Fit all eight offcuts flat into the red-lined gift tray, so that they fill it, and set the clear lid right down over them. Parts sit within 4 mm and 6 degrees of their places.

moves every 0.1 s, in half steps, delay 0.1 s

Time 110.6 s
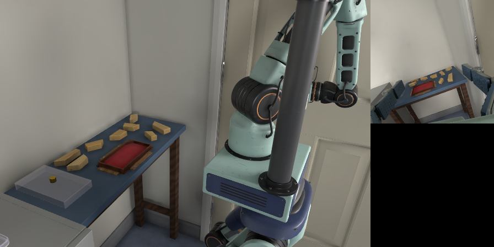C524 R565575498411507544545509589138e597489452

hold
B505501500
B517502500
B530503501
B533503501
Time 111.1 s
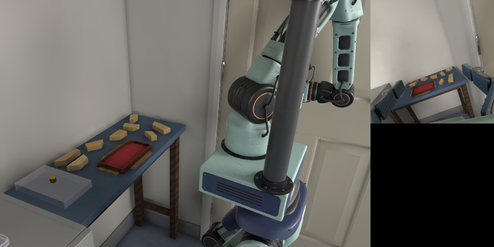C524 R561575500411507544545509589138e594489453

B524502500
hold
hold
hold
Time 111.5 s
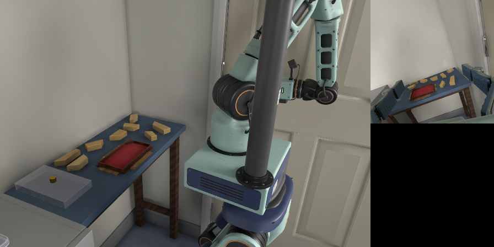C524 R553575504410507544545509589138e585489458

hold
hold
hold
R500498500
R500488500e500488500
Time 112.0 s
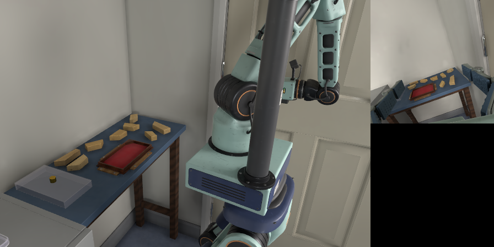C524 R553575503410507544545509589138e585489457

R500472500e500472500
R500460500e497460499
R500450500e492454497
R500450500e492454497
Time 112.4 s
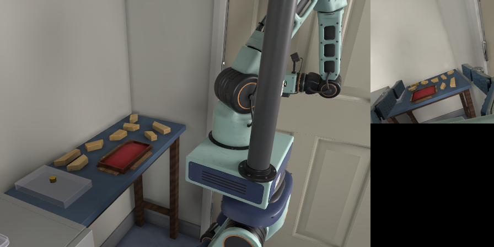C524 R553568503410507544545509589138e585484457

R500458500e498460501
R500462500e503462501
R500462500e503462501
R500462500e503462501
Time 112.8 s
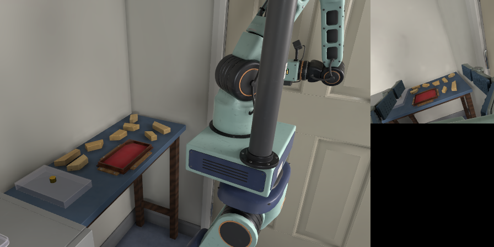C524 R553558503410507544545509589138e584474457

R500462500e503462501
R500466500e505462502
R500478500e512472503
hold
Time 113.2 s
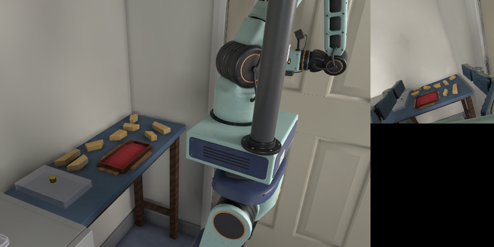C524 R553550503411507544545509589138e584466457

hold
hold
hold
R500498500
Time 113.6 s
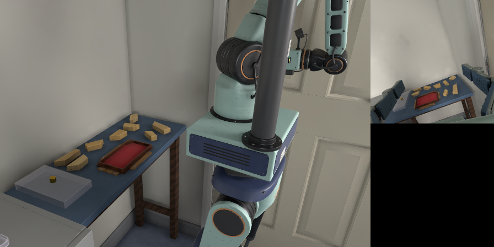C524 R553550503410507544545509589138e585464457

R495504504499498498500
R480516513498496495500
R462528523496494491500
R445540535495490485500
R433552542494488481500
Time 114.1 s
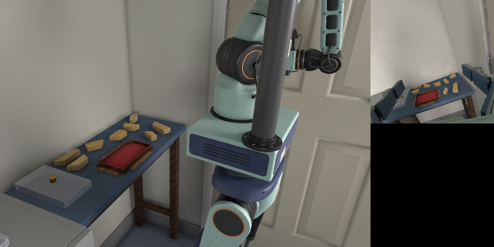C524 R549553506410511541542509590138e584464460

R425558548493486479500
R420564551494486476500
R418566551495486474500e472504545
R418564551495486474500
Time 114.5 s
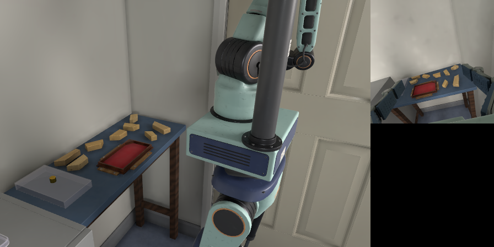C524 R533566517408526530533507594138e580465470

R417564554495486474500
R418564551498488475500
R418564551498486475500
R418564551498486475500
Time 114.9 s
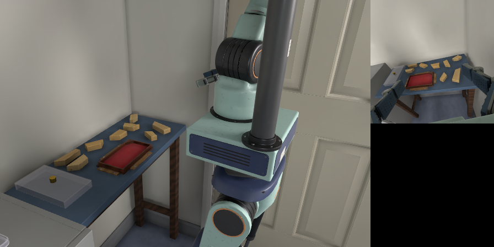C524 R514580528412543518523505597138e573468483

R418564551499486474500
R417562550499486474500e449526557
R416564552501486473500
R418564551502486475500
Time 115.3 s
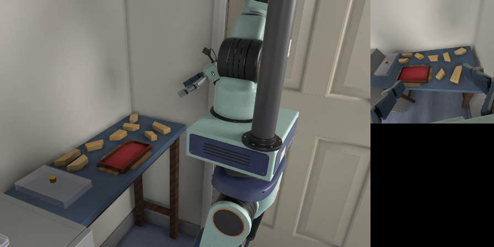C524 R496595539419559507511504599138e563474497

R417564550502486475500
R421562548503486477500
R426558546504488479500
R436550539505490481500
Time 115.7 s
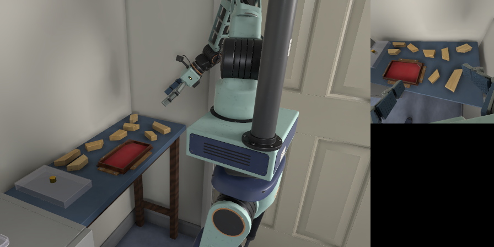C524 R478609550431572498499502600138e545483510

R448540531504492483500
R463528525503494488500
R477518517503496492500
R486510508
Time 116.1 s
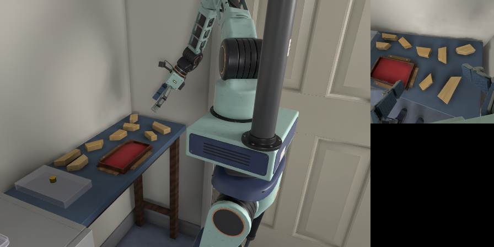C524 R466618557440580494491501600138e530491515

hold
R500502500502500499500
hold
R500500500
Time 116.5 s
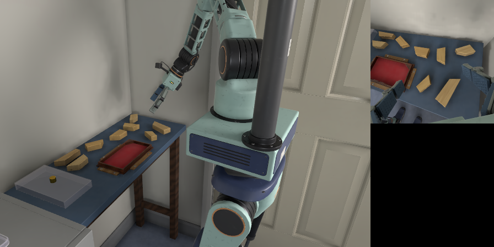C524 R464620558442581494491500600138e527492515

R496500506500504500480
R488502518500512500500
R477506532500522500467
R466508548501532502500
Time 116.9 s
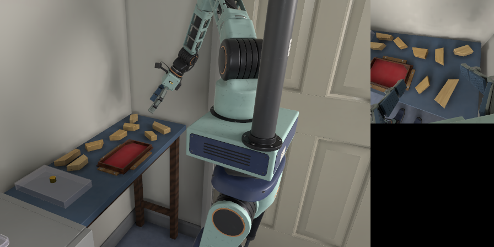C524 R463620560442581497495500600126e527492515

R458508558501540502475
R454510564501546502500
R450510566502550504479
R453512562502552504500
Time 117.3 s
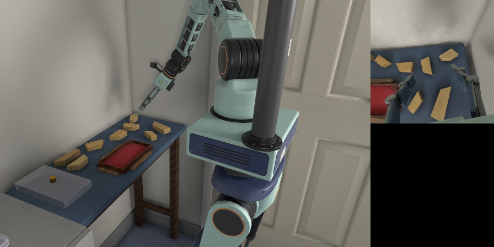C524 R454622572442581513523500597088e522496516

R459512555503550503485
R464514542503546501500
R473512534502542499500
R476508535503544501500
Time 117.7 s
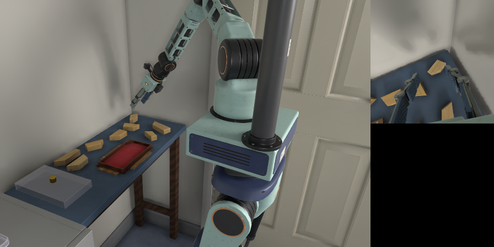C524 R445625583450579534556500583068e523503520

R475508537504550505500
R475512528503554503500
R476516519503554503500
R481518511503550503500
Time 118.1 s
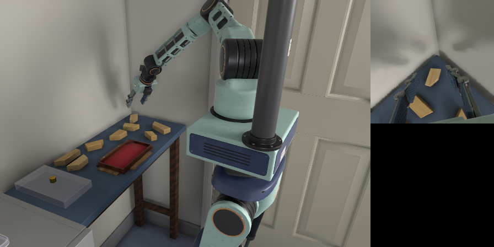C524 R440628590465579551583500556068e527518526

R488518507504546500500
R491516504504540500500
R492516501502532499500
R496516500502522499500
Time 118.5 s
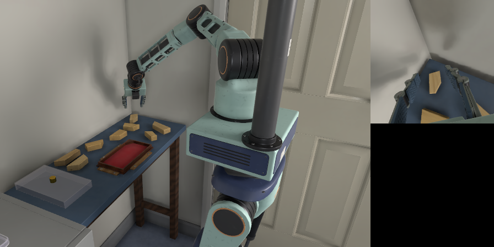C524 R437631592484577562597500524068e515525525

R497514499502512499500
R498508501500506500500
hold
hold
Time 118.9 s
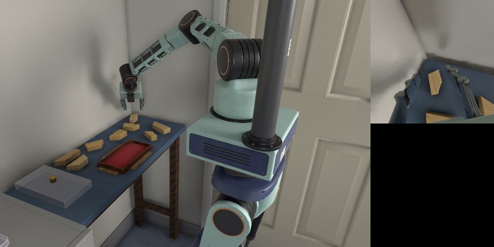C524 R436634592492577563599500513068e509529524

R500504500500500500485
R500518504
R501534506
R501538506
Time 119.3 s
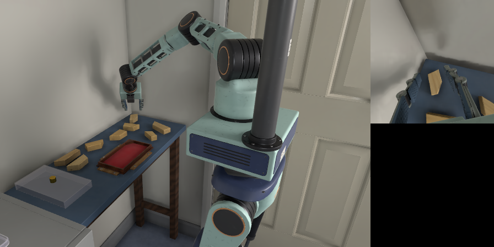C524 R436636593492577563599500512056e509531524

R500536504
R502526504
R500518500
hold
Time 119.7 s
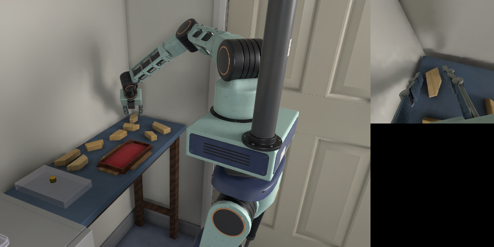C524 R436644594493577563599500512053e507537523

hold
R500500500500500500473
hold
hold
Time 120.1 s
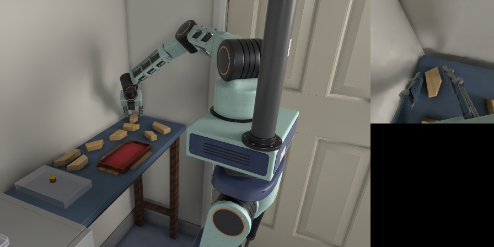C524 R436644594492577563599500512051e507537523

hold
hold
hold
hold
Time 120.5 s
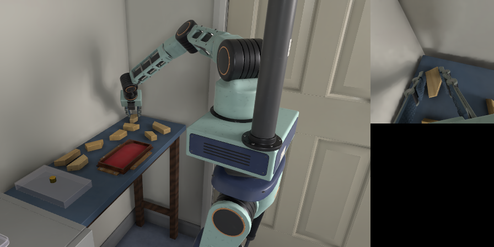C524 R436644594492577563599500512036e507537523

hold
R500482491500492500500
R503466481500484500500
R506462473500472500500e551452512
R507470462500462500500
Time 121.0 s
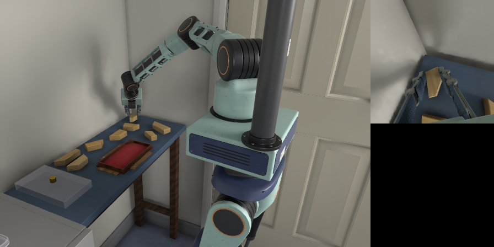C524 R436641592489577563598500518036e510533524

R508476455500454500500
R508478448497448499500
R509484446497446499500
R508488444498444501500
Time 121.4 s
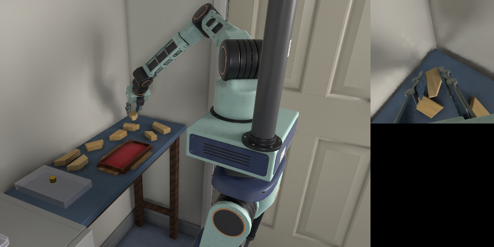C524 R438635582469577556587499550036e523522526

R506492445498444501500
R507492447498446501500
R507494447500446500500
R507494447500446500500
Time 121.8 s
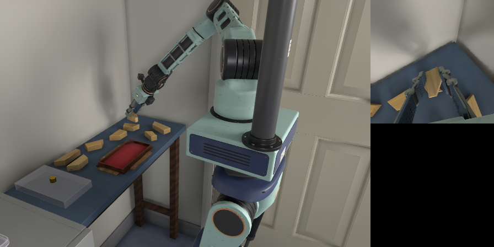C524 R439632570449577538560500580036e535516526

R505496447498446501500
R503496448497444499500
R504498450499446498500
R503500448500446500500
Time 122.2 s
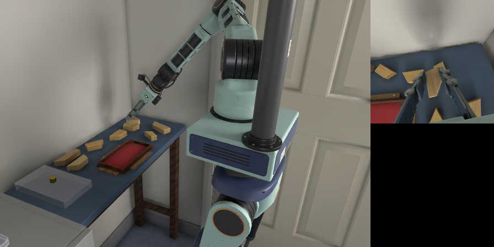C524 R441631558438577514522500598036e538512525

R504500446500444500500
R503502448498444501500
R503502448497446499500
R503504446499446498500
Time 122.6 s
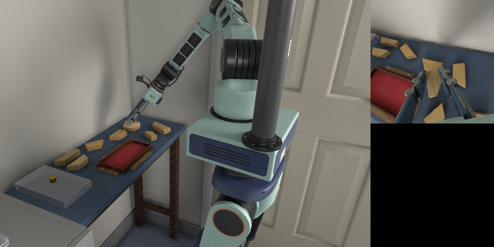C524 R442631546437577488480500598036e536511524

R503504446500446500500
R501506447500446500500
R501508447500446500500
R500510445500446500500
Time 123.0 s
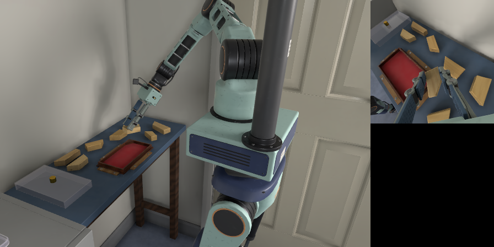C524 R442632535448577463443500582036e528514525

R501510452499452498500
R500512456499456498500e462528499
R499514463500464500500e470528500
R501514471500474500500
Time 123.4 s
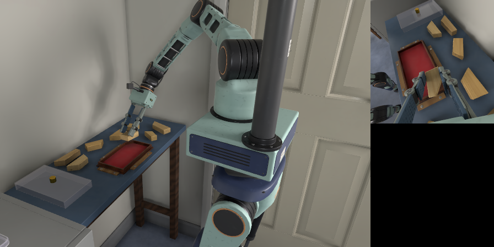C524 R443635524466577446416500554036e519520525

R500512480500484500500
R500512489500490500500
R501508497
hold
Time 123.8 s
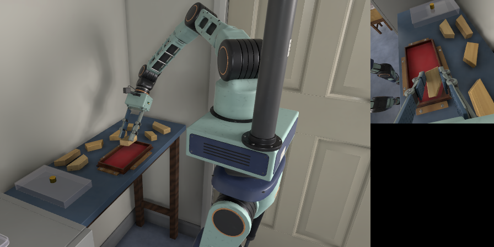C524 R443637519474577442409500542036e515523524

hold
hold
R499502503499500503500
R498506505
R498508505
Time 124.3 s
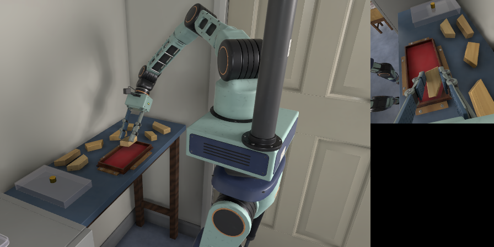C524 R443638519473577442409500541036e515524524

R499510503
R500510500
R500510500
R499510503
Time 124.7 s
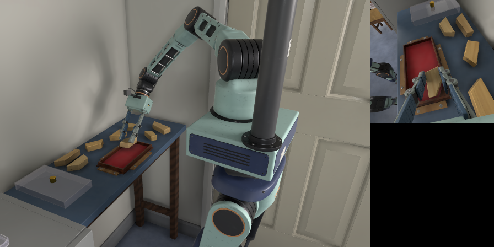C524 R443640520473576441409500541036e514526525

R498510505
R496508506500502500500
R498508505
R499506503
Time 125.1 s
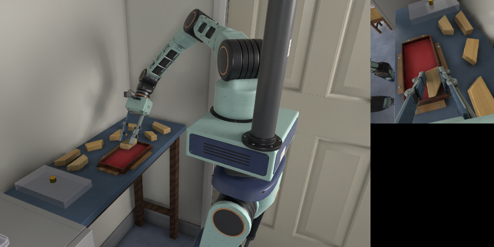C524 R442642521473576442409500542036e514528525

hold
hold
R500502500500500500511
hold
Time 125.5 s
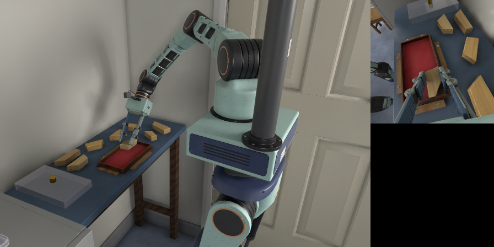C524 R442643521473576442409500542036e514529525

hold
hold
hold
hold
R494478501500502500504
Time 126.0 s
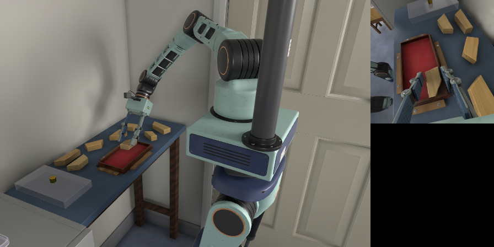C524 R442643521473576442409500542047e513529525

R486456502499506503512
R468448501497516503500
R446452502495528502507
R426464502495536502500
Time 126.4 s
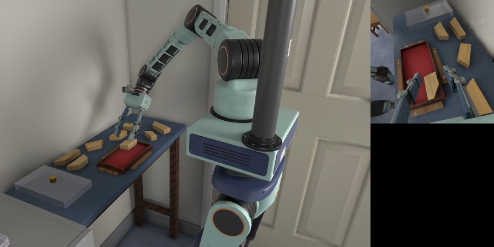C524 R438635521468576443412499548059e515524524

R415478500493540505500
R419492501493540505500
R426502502495538504500
R439510501496532506500
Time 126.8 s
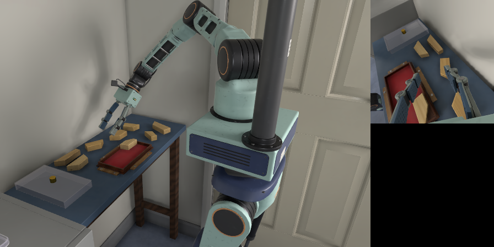C524 R421630522451572451429500571065e513521523

R454516499498524505500
R472516501499514503500
R485514500499508503500
R494508501501504502500
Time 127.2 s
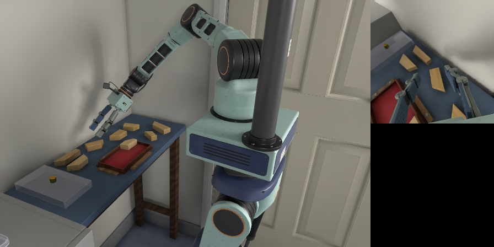C524 R411633522441570459443500582065e511524523

hold
hold
hold
R497520497500500500484e499520503
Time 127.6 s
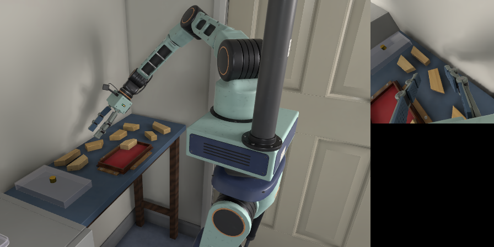C524 R410634522440569460445499583065e511525524

R493538494e495534502
R491546495e492540501
R494542496
R499530498
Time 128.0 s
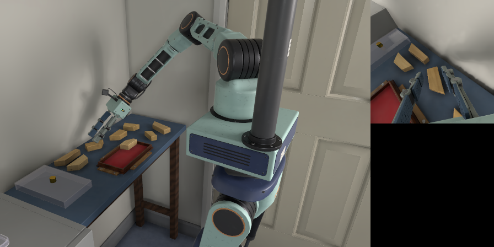C524 R408640521440569460445500583049e510531524

R500518500
hold
hold
R502500499500500500474
